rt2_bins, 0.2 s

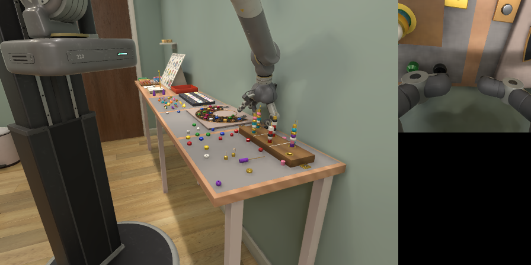R 445 554 825, -3 22 -98, -83 54 14, 28, tips 0 -27 158, 30 125 157, 0 25 160, -30 123 158. Base. Camera 693 -368 1138, -49 79 -36, 86 51 -3

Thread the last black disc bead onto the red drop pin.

0 129 128 124 128 128 128 207 128 128 128 128 128 128 128 128 128 128 128 128 128 128 128
